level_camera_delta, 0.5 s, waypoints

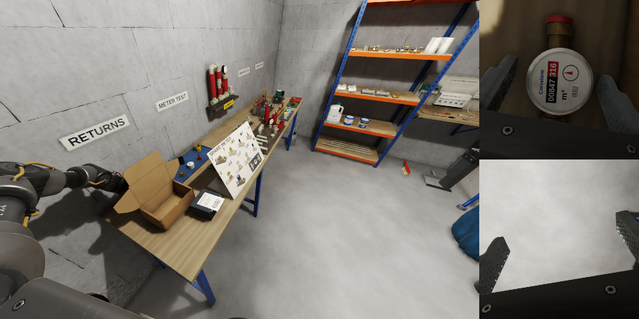R 523 265 230, 0 100 0, -97 0 25, 110. L -505 685 537, 24 91 34, 82 0 -57, 82. Base. Head 14 39. Camera 733, 0 63 78, 100 0 0

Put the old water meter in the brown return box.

R500500500 L499499500500500500465 B500500500
